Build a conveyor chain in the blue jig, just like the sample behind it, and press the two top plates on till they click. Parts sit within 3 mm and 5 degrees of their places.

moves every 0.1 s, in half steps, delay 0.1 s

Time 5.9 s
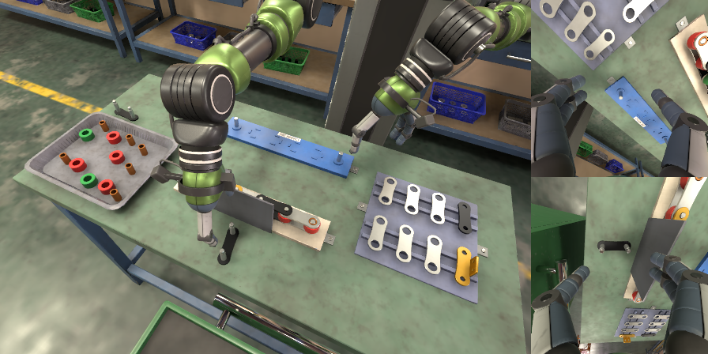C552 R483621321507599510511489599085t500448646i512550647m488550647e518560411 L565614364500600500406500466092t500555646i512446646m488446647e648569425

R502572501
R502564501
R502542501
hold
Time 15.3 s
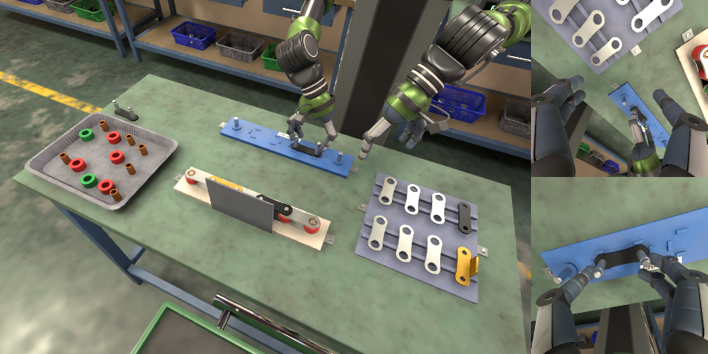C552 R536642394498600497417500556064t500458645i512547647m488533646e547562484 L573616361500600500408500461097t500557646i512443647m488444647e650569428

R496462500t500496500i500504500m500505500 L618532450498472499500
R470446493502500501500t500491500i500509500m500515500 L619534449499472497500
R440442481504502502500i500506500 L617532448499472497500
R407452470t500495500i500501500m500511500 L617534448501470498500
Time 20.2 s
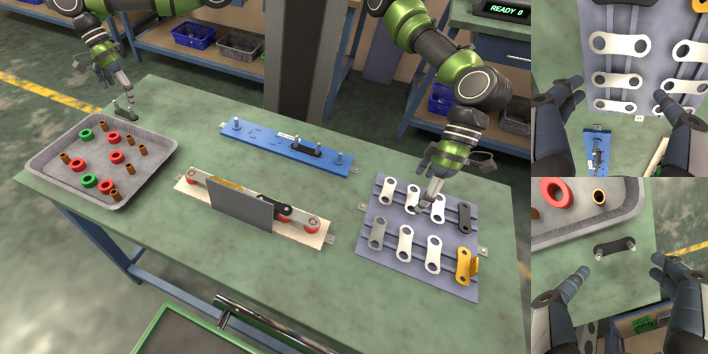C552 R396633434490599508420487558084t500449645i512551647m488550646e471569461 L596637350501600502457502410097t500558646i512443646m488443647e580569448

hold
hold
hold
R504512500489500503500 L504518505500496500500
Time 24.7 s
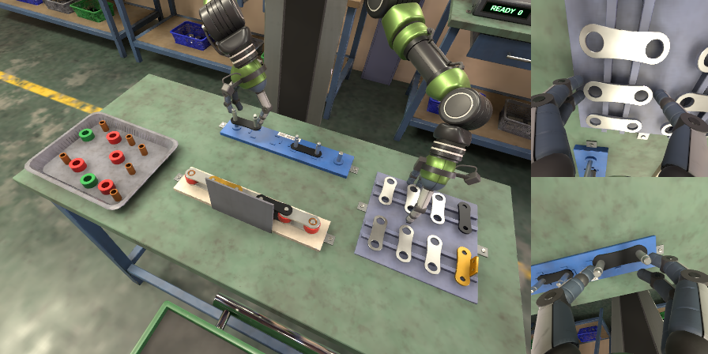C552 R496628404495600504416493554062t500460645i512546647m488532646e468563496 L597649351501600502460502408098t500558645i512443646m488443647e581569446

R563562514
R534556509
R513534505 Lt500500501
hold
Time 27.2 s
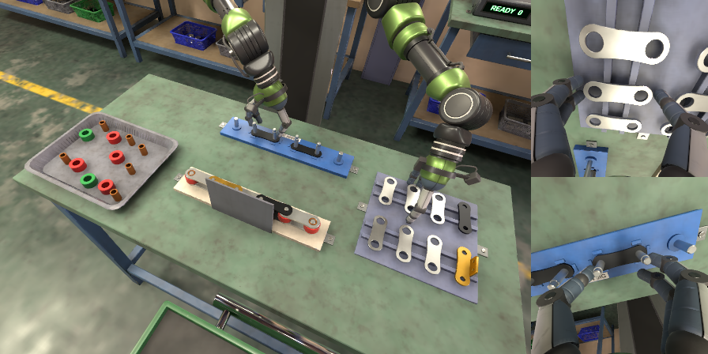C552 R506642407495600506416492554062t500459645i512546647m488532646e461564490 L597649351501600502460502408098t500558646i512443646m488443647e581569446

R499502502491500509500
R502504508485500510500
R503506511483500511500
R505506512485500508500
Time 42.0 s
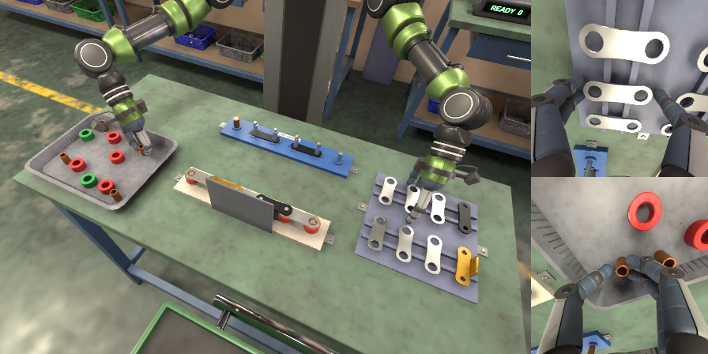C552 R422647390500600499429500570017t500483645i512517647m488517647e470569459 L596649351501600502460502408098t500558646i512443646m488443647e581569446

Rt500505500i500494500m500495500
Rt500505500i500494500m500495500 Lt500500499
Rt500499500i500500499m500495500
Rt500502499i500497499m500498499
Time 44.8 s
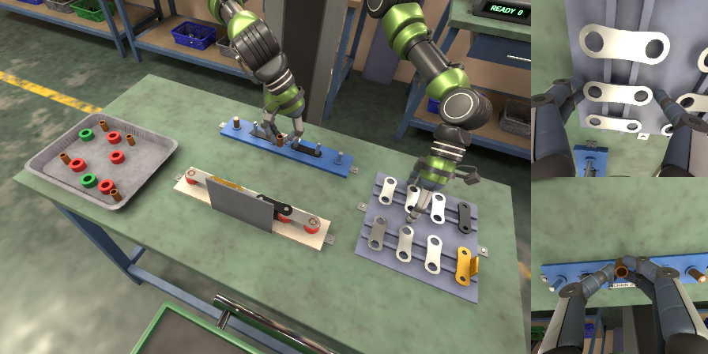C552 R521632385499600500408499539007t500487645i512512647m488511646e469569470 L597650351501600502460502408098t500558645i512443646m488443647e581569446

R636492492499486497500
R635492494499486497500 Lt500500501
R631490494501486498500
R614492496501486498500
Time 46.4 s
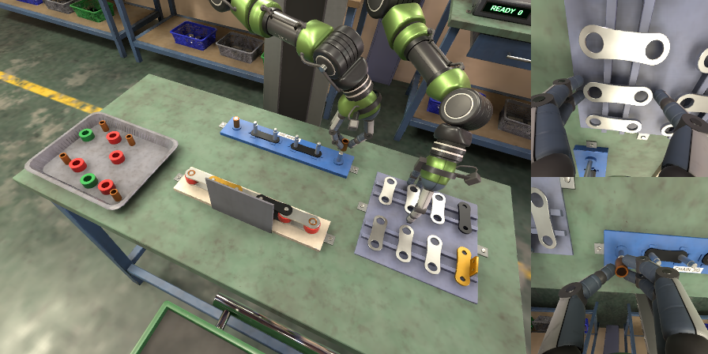C552 R556634383500600500403500526007t500487645i512512647m488511646e482569452 L597650351501600502460502408097t500558645i512443646m488443647e581569446

R498516504
R498514504
R499520502
R499526502
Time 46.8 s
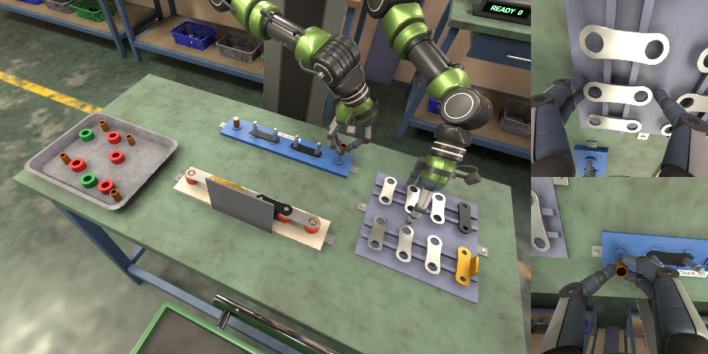C552 R556637383500600500403500526007t500487645i512512647m488511646e482568451 L597649351501600502460502408098t500558646i512443646m488443647e581569446

R499530502
R498532504
R499524502 Lt500499499
R499516502
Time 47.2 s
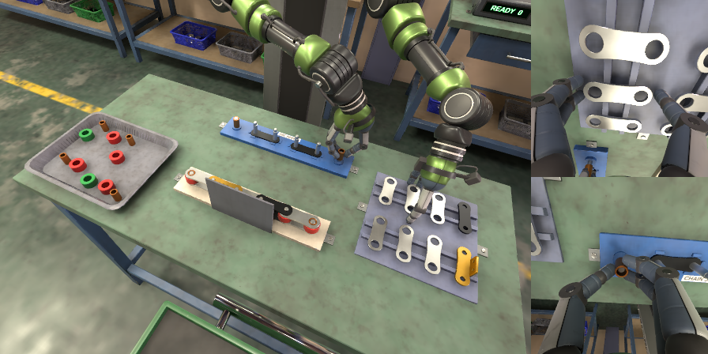C552 R556642383500600500403500526007t500487645i512512647m488511646e483568451 L597649351500600502460502408098t500558646i512443646m488443647e581569446

R499508502
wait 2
Rt500505498i500495498m500497499 Lt500501501
R499498502t500502499i500498499m500499499
R499496502t500499500i500501500m500501500
R499492502t500498500i500502500m500502500
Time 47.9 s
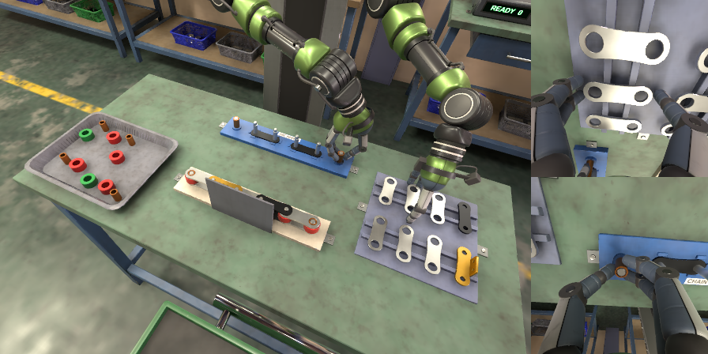C552 R556644383500600500403500526008t500487645i512513647m488512646e483568450 L597650351501600502460502408098t500558645i512443646m488443647e581569446

R496478503t500497500i500503500m500503500
R491460504500502500500t500496500i500504500m500505500
R462446507500506500500t500494500i500506500m500507500
R429442509500510500500
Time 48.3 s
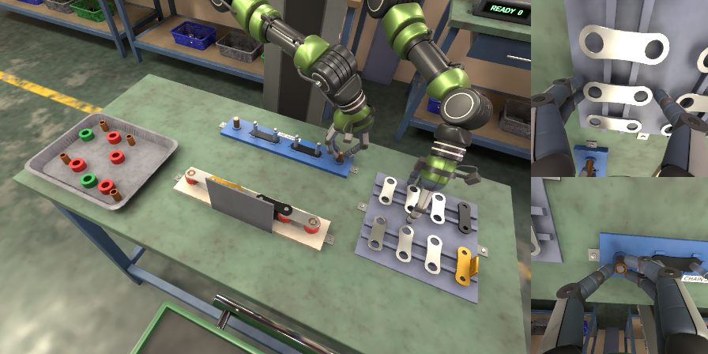C552 R556641383500600500404500526014t500484646i512516647m488515646e482568451 L597649351500600502460502408098t500558646i512443646m488443647e581569446

R394456515500514500500i500503499 Lt500500499
R374474518500516500500m500501500
R364490520500518500500
R362500519500518500500
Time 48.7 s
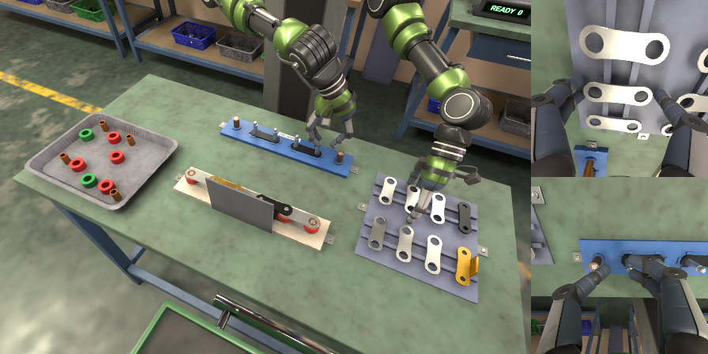C552 R541633385500600500406500533024t500479646i512520647m488520647e474569461 L597650351500600502460502408098t500558645i512443646m488443647e581569446

R362504519500520500500
R362506519499518502500 Lt500500501
R362506519501518503500
R363506517501518503500
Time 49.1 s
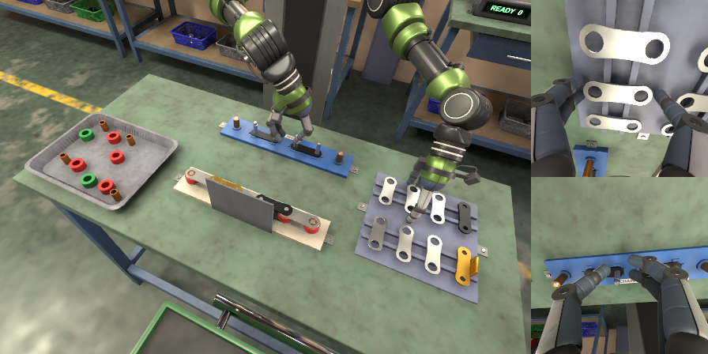C552 R517633387501600500410501544024t500479646i512520646m488520647e468568474 L597650351501600502460502408098t500558645i512443646m488443647e581569446

R363506517499520502500
R363506517499520502500
R362506519499518502500
R362504519501518503500
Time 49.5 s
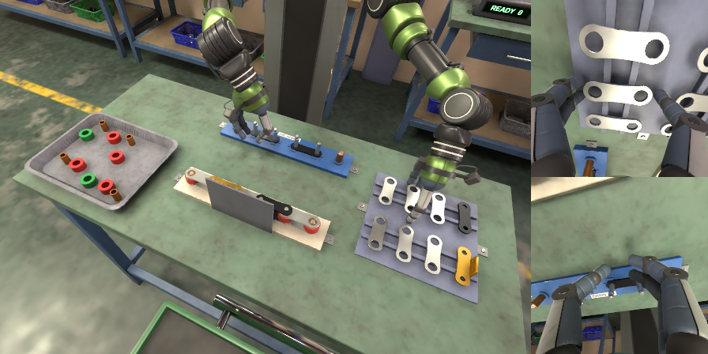C552 R493634390501600500416501554024t500479646i512520646m488520647e471567485 L597649351501600502460502408098t500558646i512443646m488443647e581569446

R362506519501518503500 Lt500500499
R361506518501518503500
R361506518499518502500
R362506516499518502500
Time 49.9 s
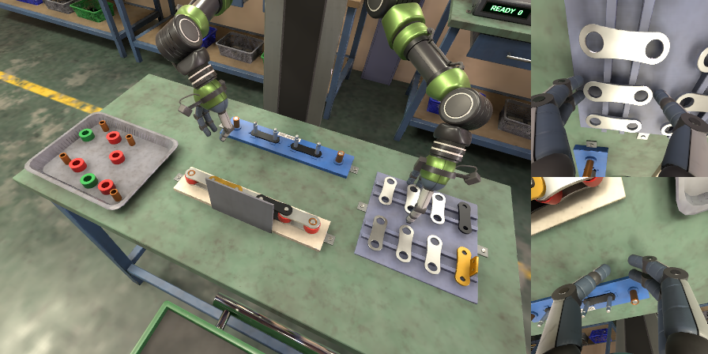C552 R470635393501600500422501562024t500479646i512520646m488520647e480566485 L597649351501600502460502408098t500558645i512443646m488443647e581569446

R362506516501520503500
R361506518502520501500 Lt500500501
R359506517502518501500
R359506517502518501500
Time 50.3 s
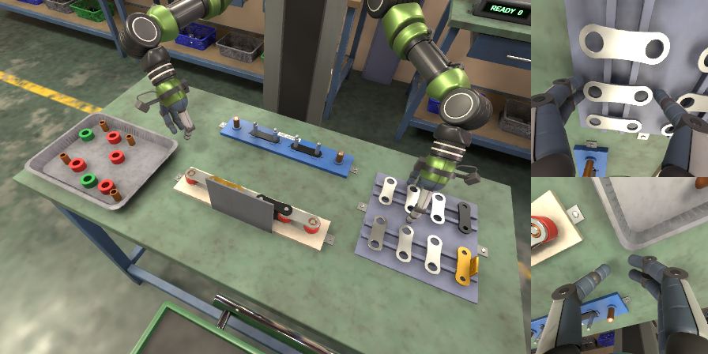C552 R446636395501600499430501571024t500479646i512520646m488520647e484568476 L597650351501600502460502408098t500558645i512443646m488443647e581569446

R361506518501518503500
R363504517501518503500
R381504517501516503500
R404502514501514503500
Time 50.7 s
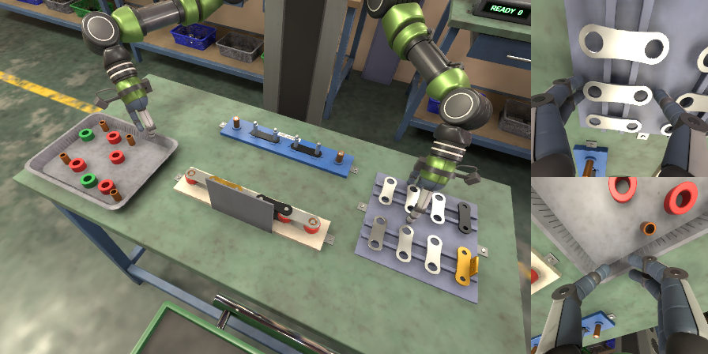C552 R423637398501600499438501578024t500479646i512520646m488520647e478569465 L597649351501600502460502408098t500558646i512443646m488443647e581569446

R441502509 Lt500500499
hold
hold
hold
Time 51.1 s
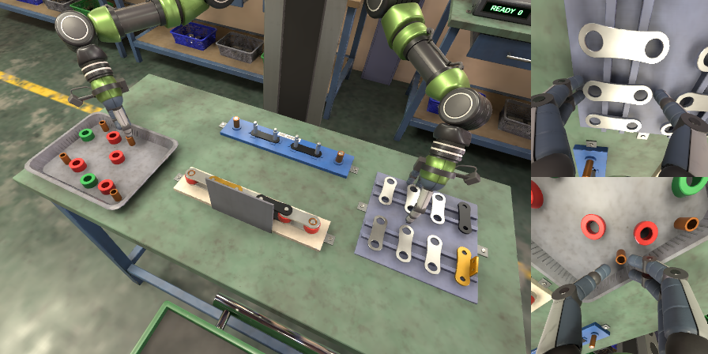C552 R409638399500600500443500582024t500479646i512520646m488520647e471569460 L596649351501600502460502408098t500558645i512443646m488443647e581569446

R502498501500500500500
R502502501
R502520501 Lt500500501
R504540500
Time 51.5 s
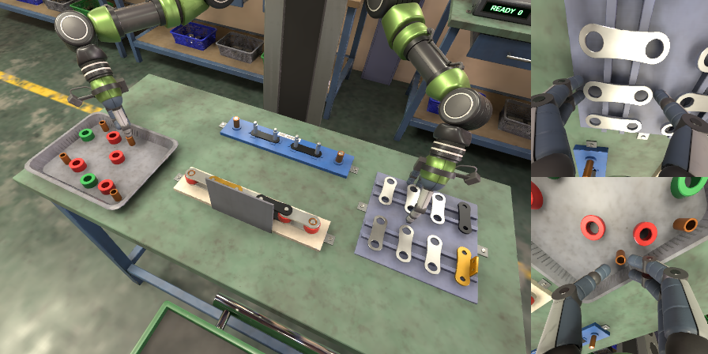C552 R410638399500600500443500582024t500479646i512520646m488520647e471569460 L597650351501600502460502408098t500558645i512443646m488443647e581569446

R504548500
R504542502
R501526503
R501512503
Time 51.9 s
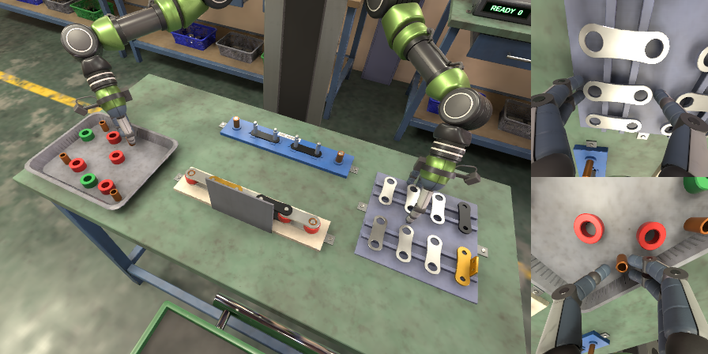C552 R410645399500600500443500582024t500479646i512520646m488520647e470569460 L596649351501600502460502408098t500558646i512443646m488443647e581569446

hold
Lt500500499
hold
Rt500504500i500496500m500496500
Rt500505500m500495500
Rt500505500i500496500m500495500
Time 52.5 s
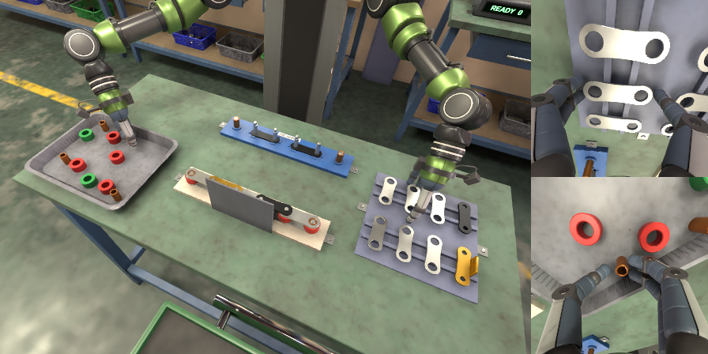C552 R410647399500600500443500582023t500479646i512520646m488519647e470569459 L596650351501600502460502408098t500558645i512443646m488443647e581569446

Rt500505500i500496500m500495500 Lt500500501
Rt500505500i500496500m500495500
Rt500505500i500495500m500495500
Rt500501500i500498500m500495500
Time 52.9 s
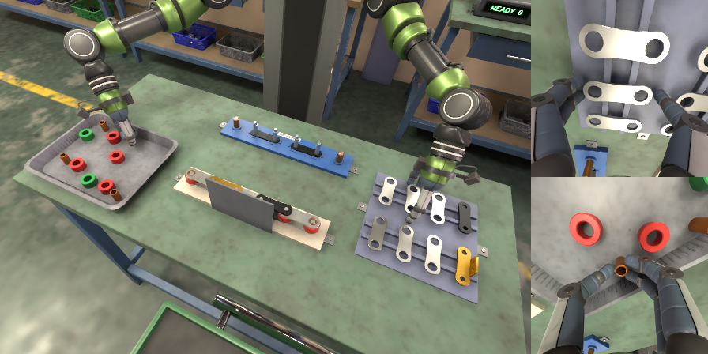C552 R410647399500600500443500582011t500485646i512515647m488514647e470569459 L596649351501600502460502408098t500558646i512443646m488443647e581569446

Ri500501500m500497500
Rt500505498i500497499m500497499
Rt500509497i500494498m500496498 Lt500500499
R502496501t500509497
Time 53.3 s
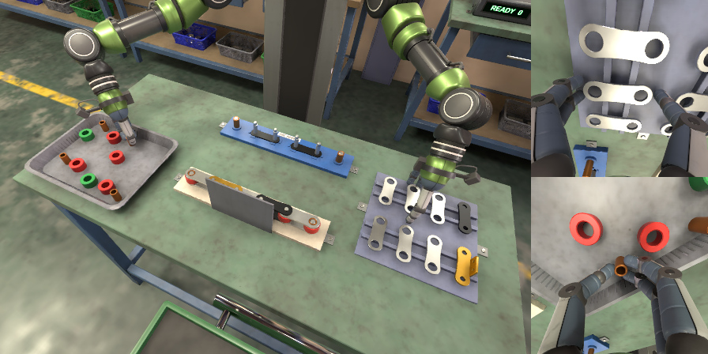C552 R410647399500600500443500582009t500486646i512515647m488511647e470569459 L596649351501600502460502408098t500558646i512443646m488443647e581569446

R509480500t500507497m500496498
R521460500500498500500i500493498
R551446498500494500500
R582444497500490500500i500492497m500495498 Lt500500501
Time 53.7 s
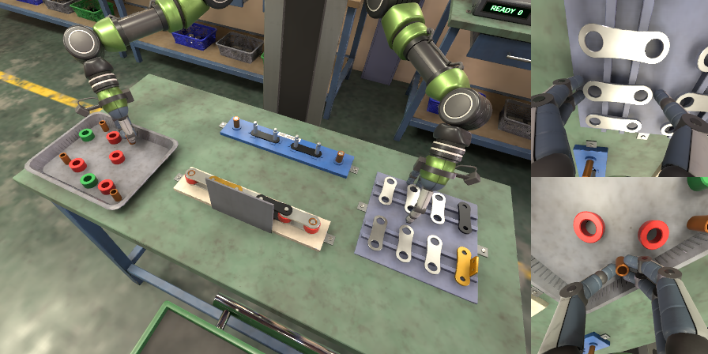C552 R411644399500600500442500582007t500488645i512515647m488511647e471569460 L596650351501600502460502408098t500558645i512443646m488443647e581569446

R610454494500486500500
R625468493500484500500t500507497
R630480491500484500500t500508497i500491497m500494498
R633486490500486500500m500494497
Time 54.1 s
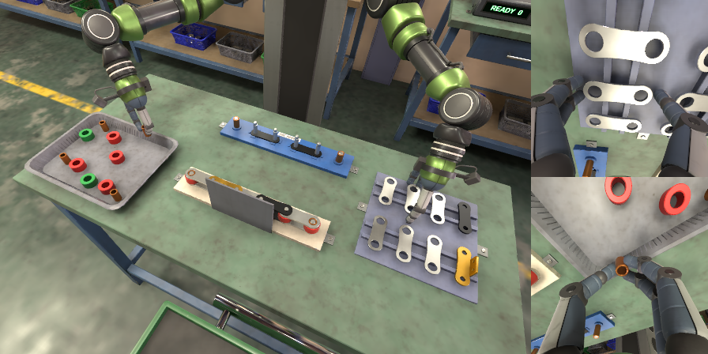C552 R427636398500600500437500577007t500488645i512514647m488511647e480569468 L597649351501600502460502408098t500558646i512443646m488443647e581569446

R633490490498486499500
R632490492499486497500
R632490492499484497500 Lt500500499
R632490492499484497500
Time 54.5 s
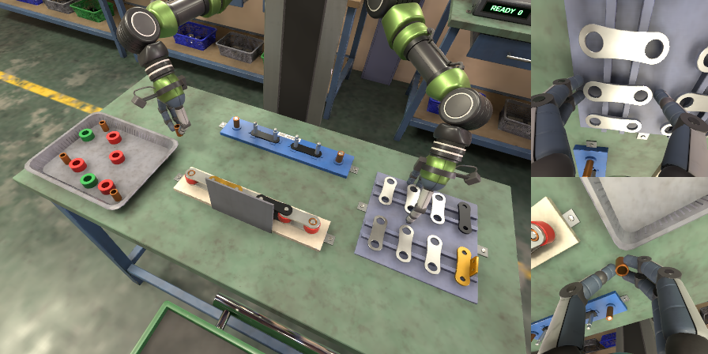C552 R450634396499600500430499572006t500488645i512514647m488510646e485567480 L597649351501600502460502408098t500558646i512443646m488443647e581569446

R633490490498484499500
R633490490498486499500
R633490490498486499500
R633490490499486497500 Lt500500501
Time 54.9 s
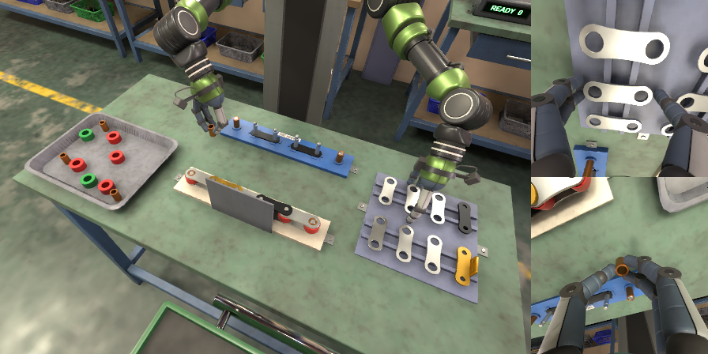C552 R473632394499600500424499565006t500488645i512514647m488510646e479565489 L597650351501600502460502408098t500558645i512443646m488443647e581569446

R633492490499484497500
R633492490499484497500
R633490490499484497500
R634490488501486498500
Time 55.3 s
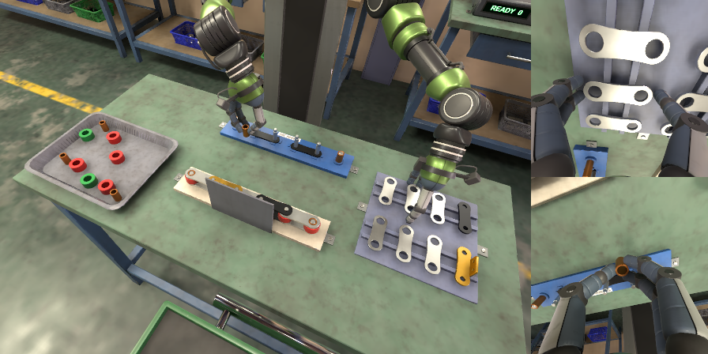C552 R496631393499600500418499557006t500488645i512514647m488510646e469566488 L597649351501600502460502408098t500558646i512443646m488443647e581569446

R634490488501486498500
R634490488501486498500 Lt500500499
R634490488499484497500
R628490490498486499500i500490496m500495498
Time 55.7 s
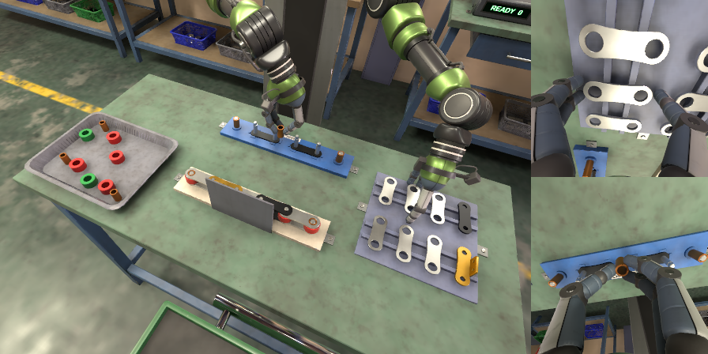C552 R519629391499600501413499550006t500488645i512514647m488510646e466568477 L597649351501600502460502408098t500558646i512443646m488443647e581569446

R613490493498488499500
R591492495501490498500
R556494498
R525496500 Lt500500501
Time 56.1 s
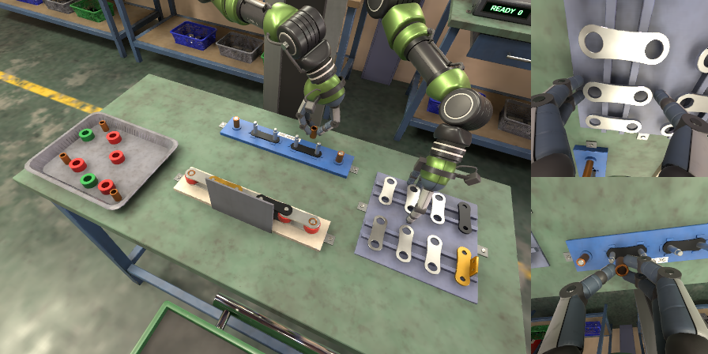C552 R539628389499600500410499543006t500488645i512514647m488510646e470569465 L597650351501600502460502408098t500558645i512443646m488443647e581569446

hold
R499498502498500499500
hold
hold
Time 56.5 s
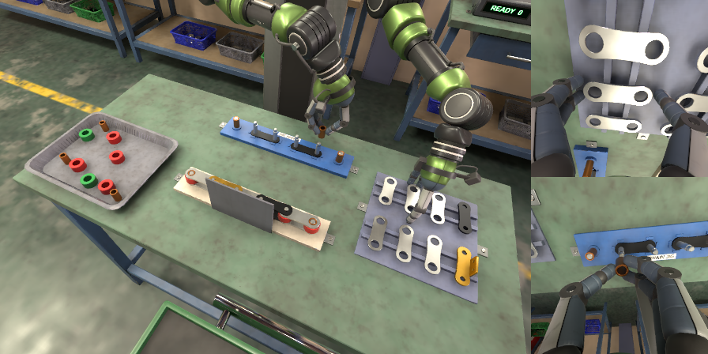C552 R542627389500600501409499542006t500488645i512514647m488510646e472569463 L597649351501600502460502408098t500558646i512443646m488443647e581569446

R499520502
R498536504
R498540504
R498526504 Lt500500499
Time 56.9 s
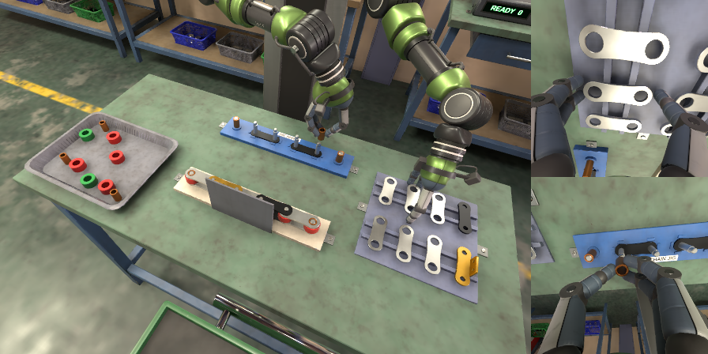C552 R542631389500600500409500542006t500488645i512514647m488510646e472569463 L597649351500600502460502408098t500558646i512443646m488443647e581569446

R498516504
R498514504
R498524504
R501536503
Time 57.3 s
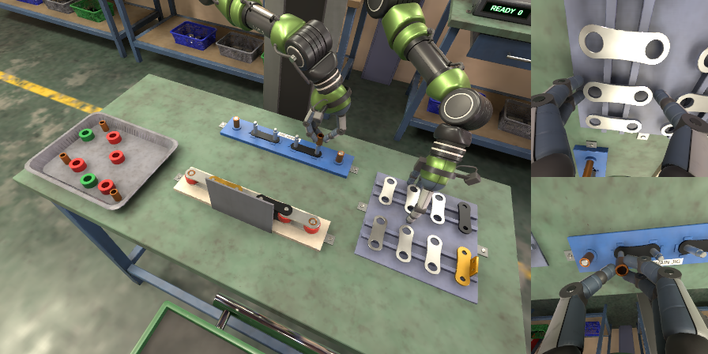C552 R542635389500600500409500542006t500488645i512514647m488510646e472569463 L597650351501600502460502408098t500558645i512443646m488443647e581569446

R501544503 Lt500500501
R501544503
R499532502
R499520502
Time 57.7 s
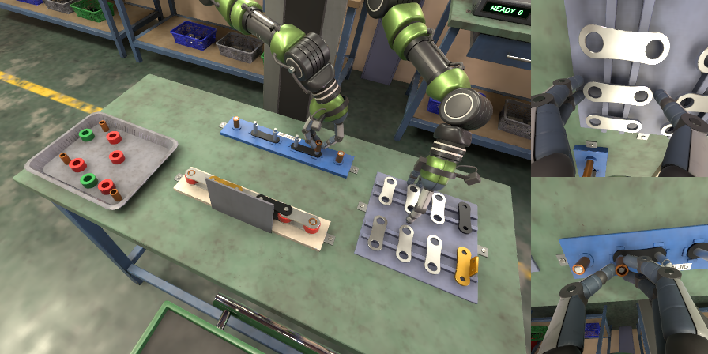C552 R542641390500600500409500542006t500488645i512514647m488510646e472569463 L597650351501600502460502408098t500558645i512443646m488443647e581569446

hold
hold
hold
hold
Rt500507498i500492497m500497499 L496500503t500498499i500504500m500503500
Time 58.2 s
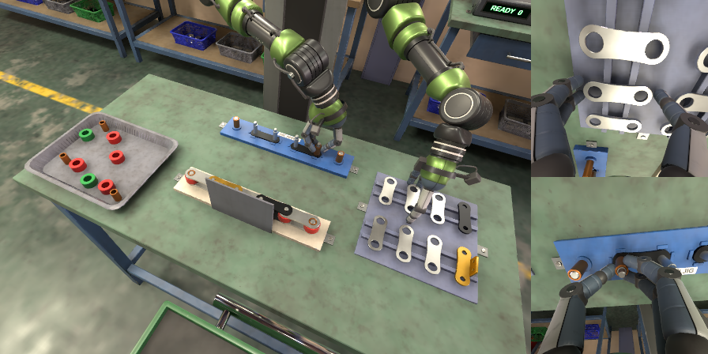C552 R542644390500600500409500542006t500488645i512514646m488510646e473569462 L597649351501600502460502408098t500558646i512443646m488443647e581569446

R499498502t500503499i500497499m500499500 Lt500489500i500510500m500510500
Rt500499500i500501500m500501500 Lt500497500i500503500m500503500
R499494502t500498500i500502500m500502500 Lt500494501i500505501m500505501
R499478502t500497500i500503500m500503500 Lt500491501i500506501m500507501
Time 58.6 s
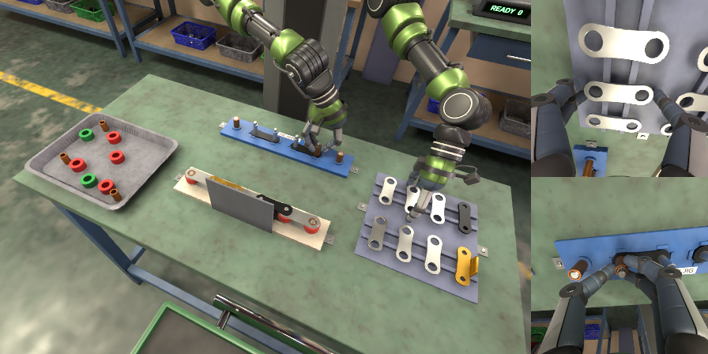C552 R542644390500600500409500542008t500487646i512514647m488511646e473569462 L596650351501600502461502408090t500554645i512448646m488448647e581569446

R495460502t500496500i500504500m500504500
R466444500500506500500t500494500i500506500m500507500 Lt500489500i500508500m500509500
R430440499500512500500i500503500
R394454499500518500500m500505500 Lt500489500
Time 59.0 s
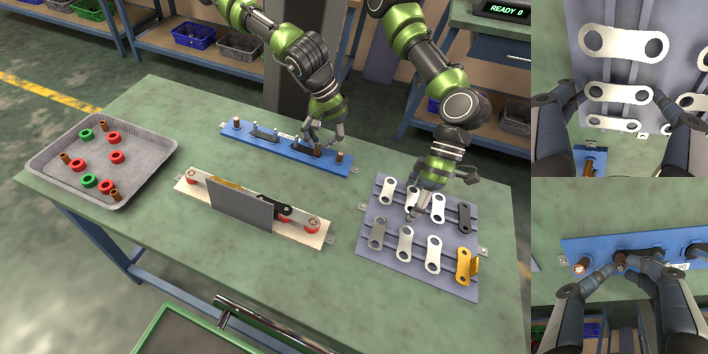C552 R541638389500600500410500543017t500483646i512518647m488515646e471569464 L596649351500600501461501408088t500554646i512449647m488448647e581569446

R376472498500522500500t500498500 L498498504
R365490497500524500500 L498496504
R363498496499524502500 L498492504
R361502495499524502500 L498478504500502500500
